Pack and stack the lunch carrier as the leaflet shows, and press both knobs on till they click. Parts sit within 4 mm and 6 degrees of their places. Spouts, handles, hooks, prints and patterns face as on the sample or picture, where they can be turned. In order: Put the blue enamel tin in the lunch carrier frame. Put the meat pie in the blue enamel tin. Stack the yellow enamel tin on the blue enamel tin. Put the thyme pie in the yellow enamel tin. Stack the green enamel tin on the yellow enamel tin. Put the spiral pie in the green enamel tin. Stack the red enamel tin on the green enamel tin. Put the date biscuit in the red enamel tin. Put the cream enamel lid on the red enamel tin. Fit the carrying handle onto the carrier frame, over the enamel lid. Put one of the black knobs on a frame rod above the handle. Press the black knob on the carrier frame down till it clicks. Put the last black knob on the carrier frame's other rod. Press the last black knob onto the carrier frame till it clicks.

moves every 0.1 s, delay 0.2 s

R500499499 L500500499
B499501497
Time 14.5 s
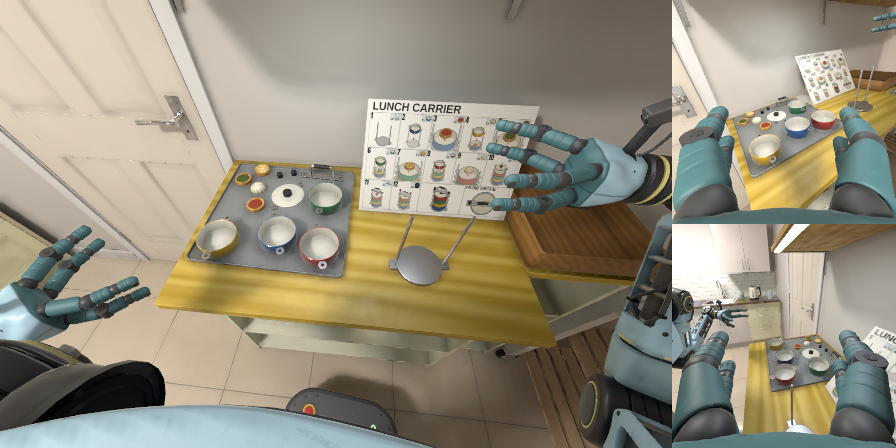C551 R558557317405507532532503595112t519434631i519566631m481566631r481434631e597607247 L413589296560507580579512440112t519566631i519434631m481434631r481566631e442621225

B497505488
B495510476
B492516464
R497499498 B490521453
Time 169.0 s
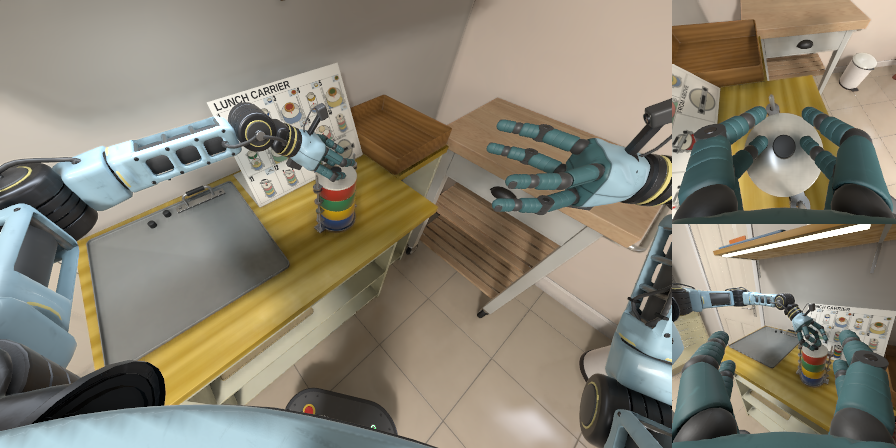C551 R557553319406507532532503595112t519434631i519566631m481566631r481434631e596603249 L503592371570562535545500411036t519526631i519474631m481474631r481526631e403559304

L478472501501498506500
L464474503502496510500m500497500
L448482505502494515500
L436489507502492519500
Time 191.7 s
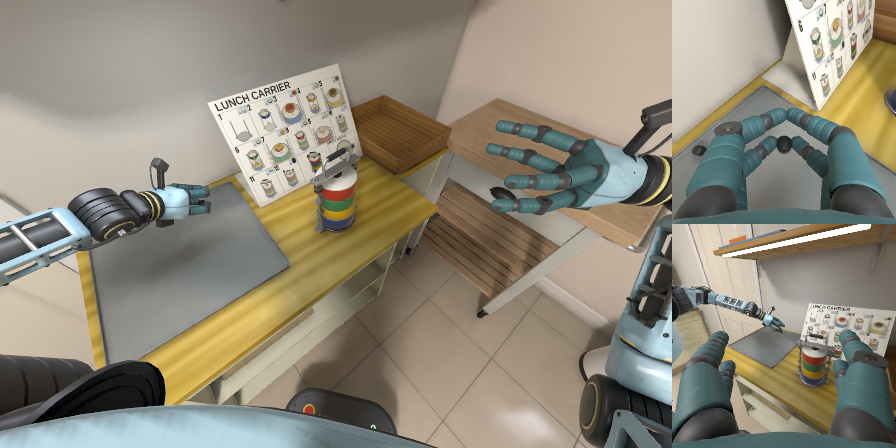C551 R557553319406507532532503595112t519434631i519566631m481566631r481434631e596603249 L420609361522559578596500473000t519509629i519495628m481486630r481515630e374555252

L575470495500518500500
L575471495500517499500
L575470495500517499500
L575471496500517499500
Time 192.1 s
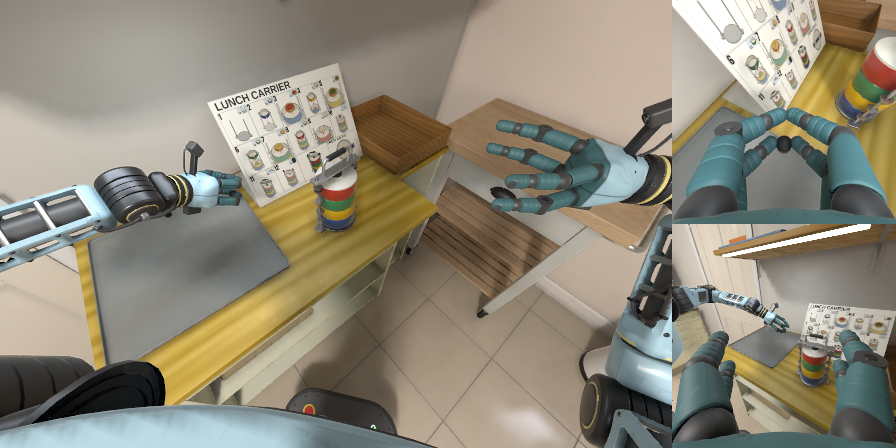C551 R557553319406507532532503595112t519434631i519566631m481566631r481434631e596603249 L442600360535559572590500456000t519509629i519495628m481486630r481515630e375554261

L574471496500518500500
L571472496501518500500e523481547
L564474496501516500500e524481543
L554478496501514500500e523482536
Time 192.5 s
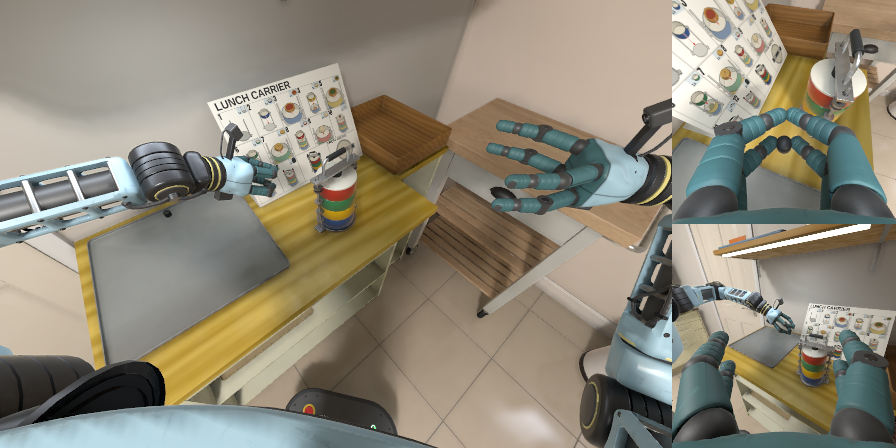C551 R557553319406507532532503595112t519434631i519566631m481566631r481434631e596603249 L465591359547559565581500441000t519509629i519495628m481486630r481515630e379551275

L541483496500510500500e518488527
L528488497
L516493498
hold
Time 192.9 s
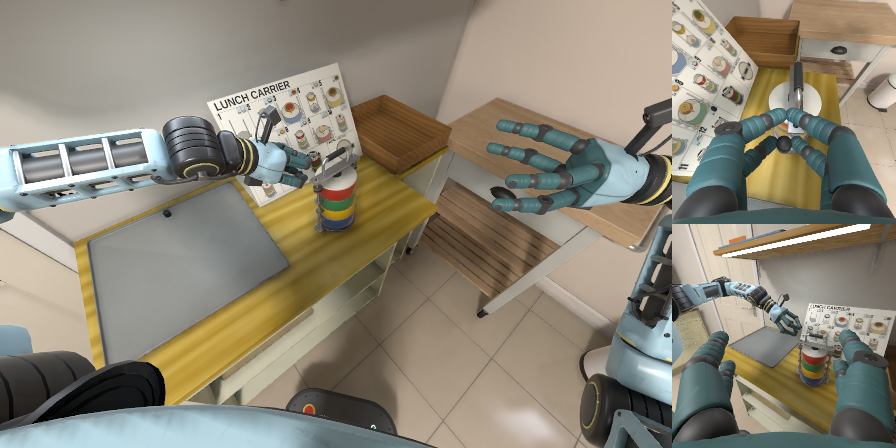C551 R557553319406507532532503595112t519434631i519566631m481566631r481434631e596603249 L483584357556559557571501429000t519509629i519495628m481486630r481515630e386545287

hold
hold
hold
hold
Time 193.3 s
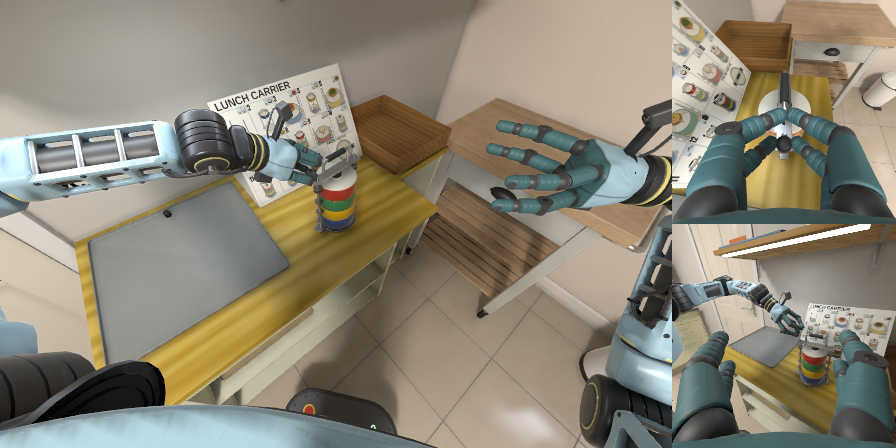C551 R557553319406507532532503595112t519434631i519566631m481566631r481434631e596603248 L487583357558559556569500428000t519509629i519495628m481486630r481515630e388545290

hold
L499500499
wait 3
L501500499
L503500501
L504501502
L505501503500500499500
L506502503
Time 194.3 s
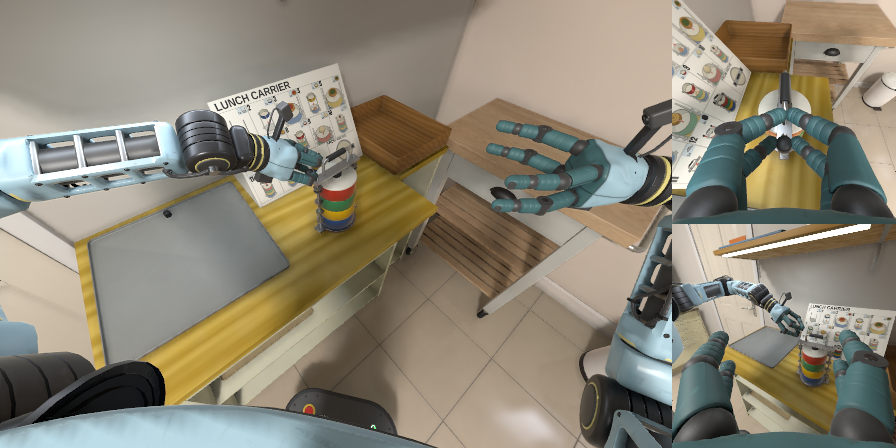C551 R557553319406507532532503595112t519434631i519566631m481566631r481434631e596603248 L487583357558559556569500428000t519509629i519495628m481486630r481515630e388545290

L506503503
L506504503
L505504503
L505504503
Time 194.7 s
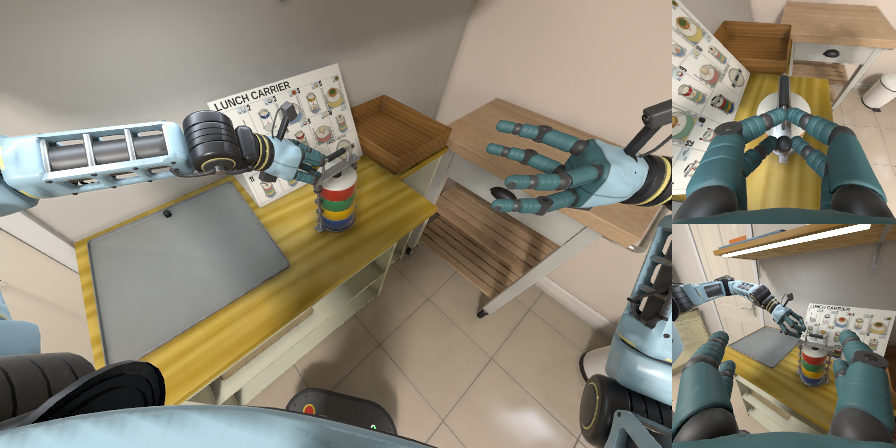C551 R557553319406507532532503595112t519434631i519566631m481566631r481434631e596603248 L489584359559559556569500428000t519509629i519495628m481486630r481515630e390545291

L504505502
L502506501
L501507500
L500507499
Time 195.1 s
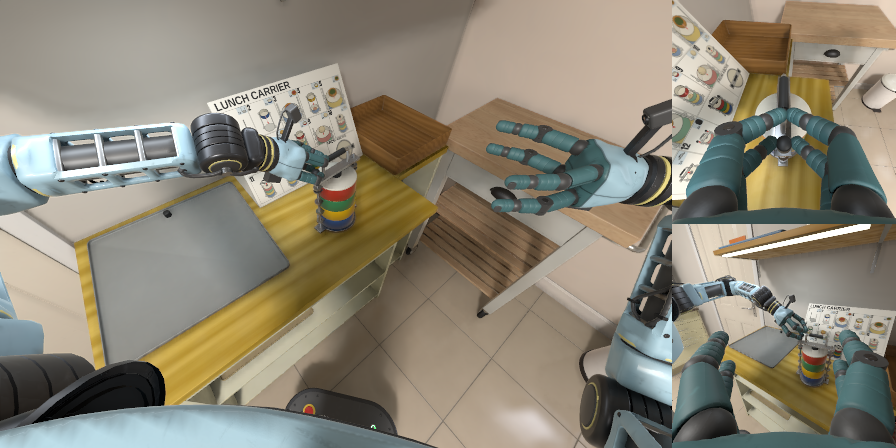C551 R557553319406507532532503595112t519434631i519566631m481566631r481434631e596603248 L491585360559559556569500428000t519509629i519495628m481486630r481515630e391545293

L500506499
hold
hold
hold
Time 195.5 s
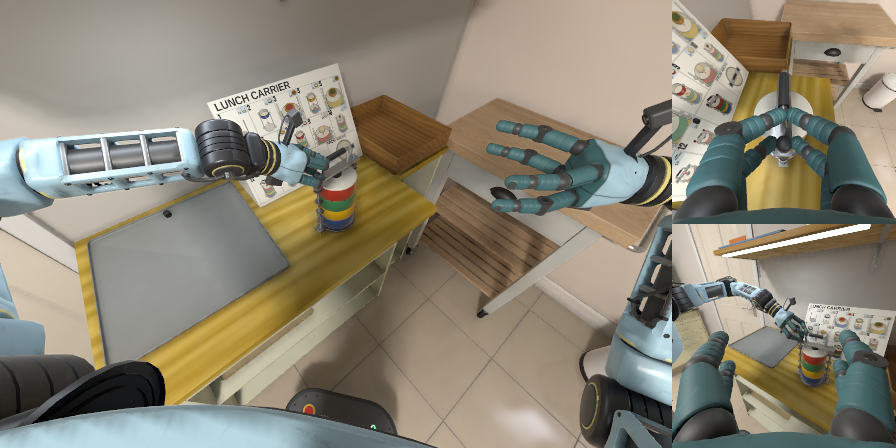C551 R557553319406507532532503595112t519434631i519566631m481566631r481434631e596603248 L491588360559559556569500428000t519509629i519495628m481486630r481515630e391546294

Li500501500
Lt500502501i500497501m500506498r500494498
Lt500507502i500490503m500499500r500501500
Lt500510502i500486503m500495501r500505501
Li500488503m500495501
Li500492501m500495500r500505500
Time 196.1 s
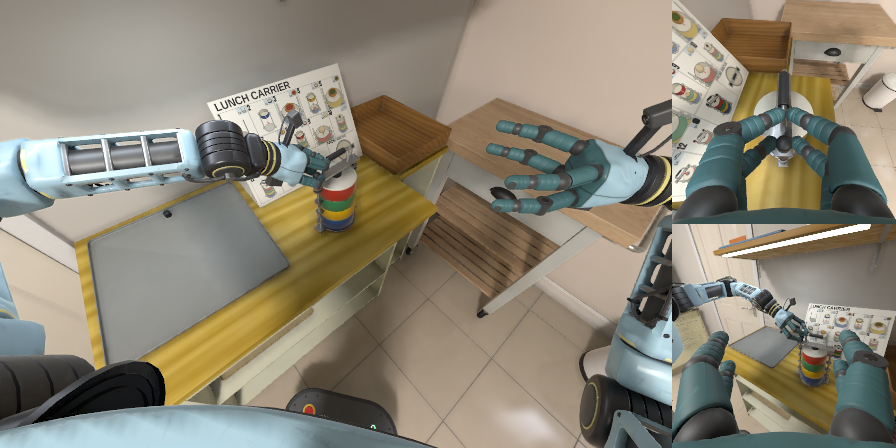C551 R557553319406507532532503595112t519434631i519566631m481566631r481434631e596603248 L491588360559559556569500428004t519512630i519492629m481485630r481516631e391546294

Lm500498500r500502500
hold
hold
L500497499
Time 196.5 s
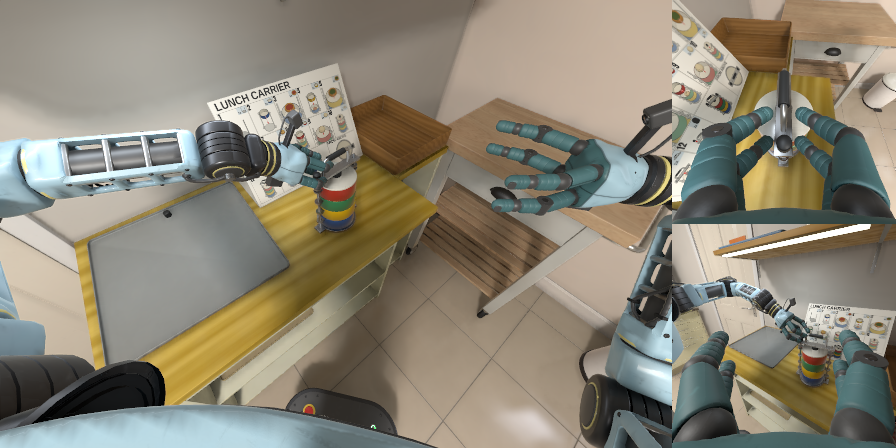C551 R557553319406507532532503595112t519434631i519566631m481566631r481434631e596603248 L491588360559559556569500428023t519520631i519480631m481480631r481520631e391546294

L500494499
L500490499
L500487499
L500487499
L499489499
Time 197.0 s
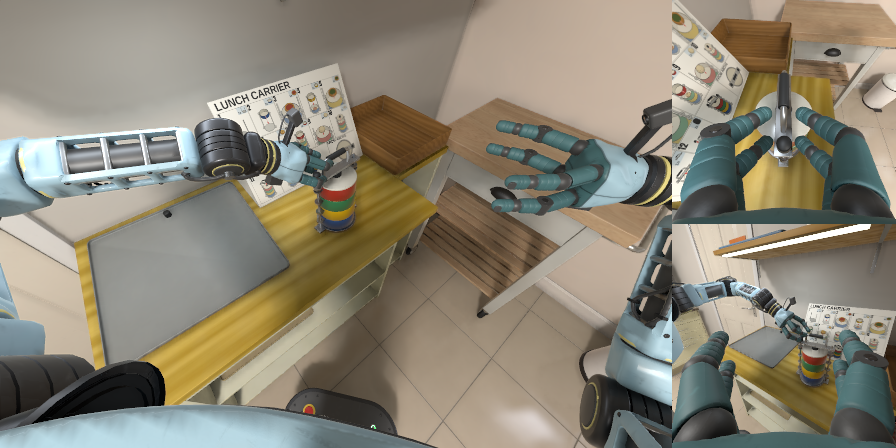C551 R557553319406507532532503595112t519434631i519566631m481566631r481434631e596603248 L491587360559559556569500428024t519520631i519480631m481480631r481520631e391545294

hold
hold
L500498499
Lt500495500i500505500m500505500r500495500
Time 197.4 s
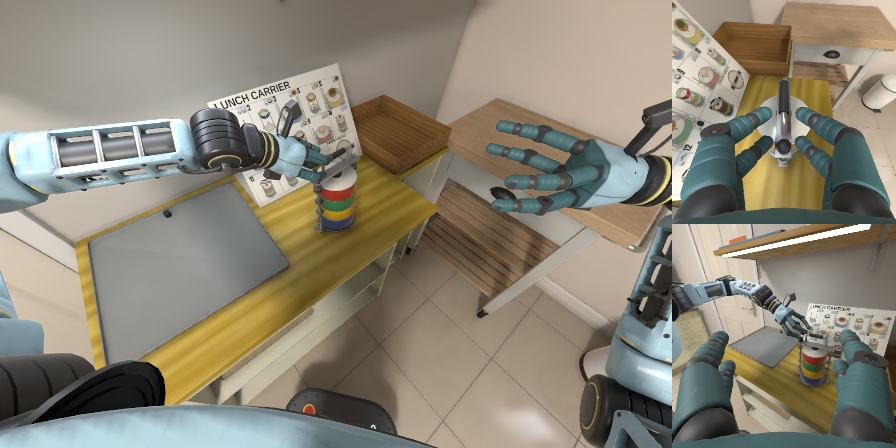C551 R557553319406507532532503595112t519434631i519566631m481566631r481434631e596603248 L491584360559559556569500428024t519520631i519480631m481480631r481520631e391544293

hold
Lt500495500i500505500m500505500r500495500
Lt500495500i500505500m500505500r500495500
Lt500495500i500505500m500505500r500495500
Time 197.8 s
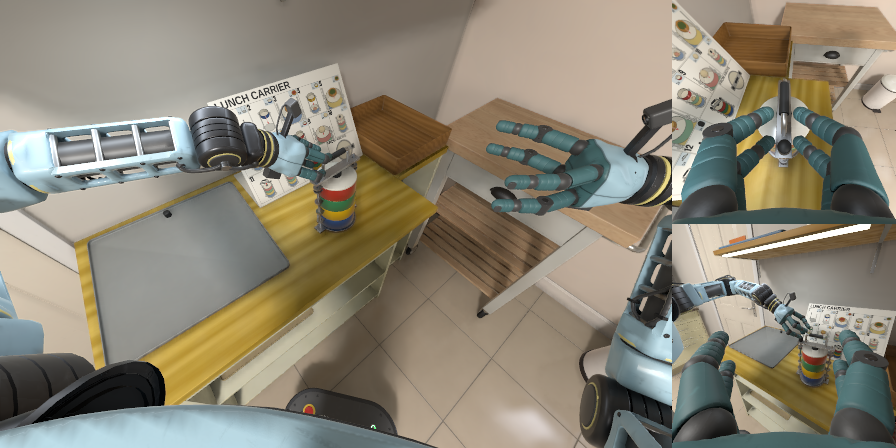C551 R557553319406507532532503595112t519434631i519566631m481566631r481434631e596603248 L491583360559559556569500428017t519516631i519483631m481483631r481517631e391544293

Li500505500m500505500r500495500
Lt500496499i500506498m500506498r500494498
Lt500491496i500514494m500514494r500486494
Lt500497499i500504498m500504498r500495498
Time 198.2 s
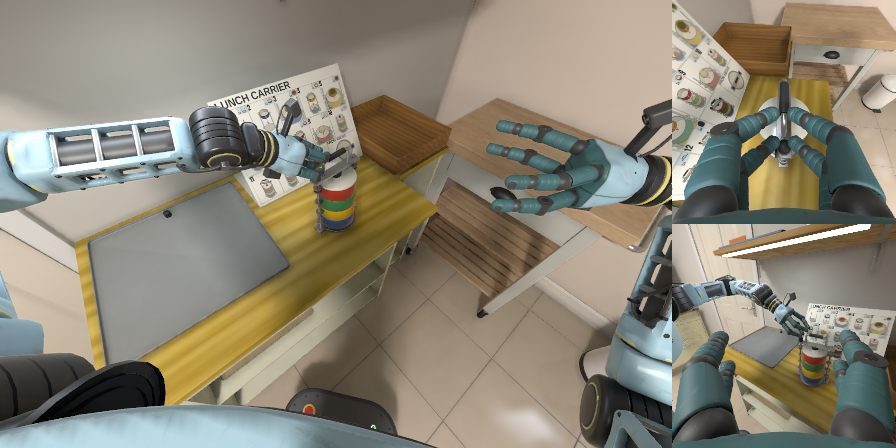C551 R557553319406507532532503595112t519434631i519566631m481566631r481434631e596603248 L491583360559559556569500428006t519510631i519488631m481488631r481512631e391544293

L500501499t500503501i500497502m500497502r500503502
L500503499
L500506499t500502501
L500509498
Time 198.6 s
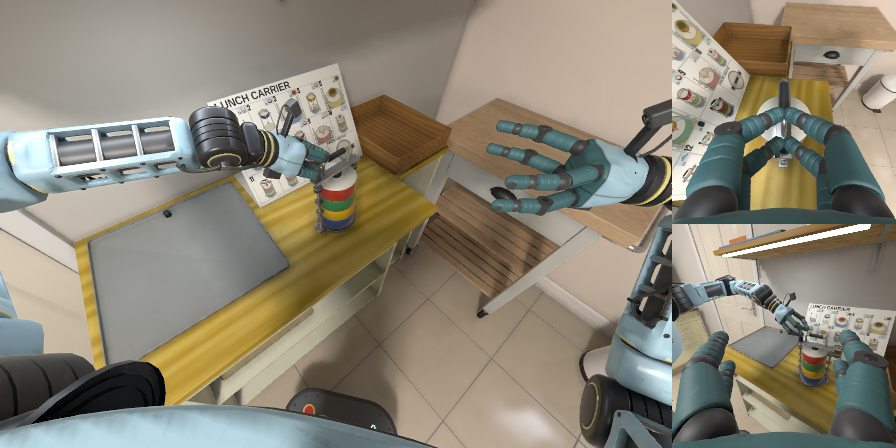C551 R557553319406507532532503595112t519434631i519566631m481566631r481434631e596603248 L491583360559559556569500428000t519508630i519493629m481492630r481507630e391544293

L500510498
L500511498
L499511499
L499511499
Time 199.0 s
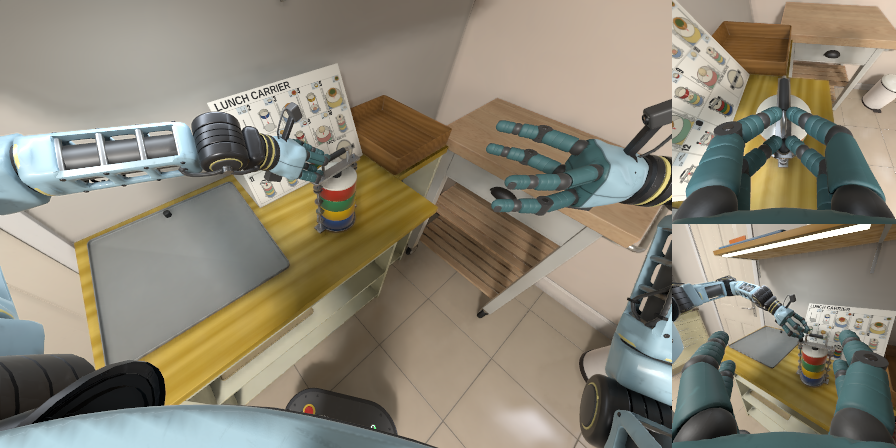C551 R557553319406507532532503595112t519434631i519566631m481566631r481434631e596603248 L491585360559559556569500428003t519510631i519491631m481490631r481509631e391545293

L499511500
L499511500499500500500
Lm500502500r500502501
hold
